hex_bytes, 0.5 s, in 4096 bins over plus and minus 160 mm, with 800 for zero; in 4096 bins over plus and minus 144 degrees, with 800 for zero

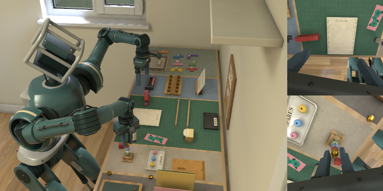R -91 1008 1170, -1 100 -1, -84 -1 -54, 22. L -17 867 1519, 0 100 0, -36 0 -93, 110. Base. Camera 1104, -1 54 84, 100 2 0

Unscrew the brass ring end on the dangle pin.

7FE7FD8028047FBB54CCE800800800800800800000800800800
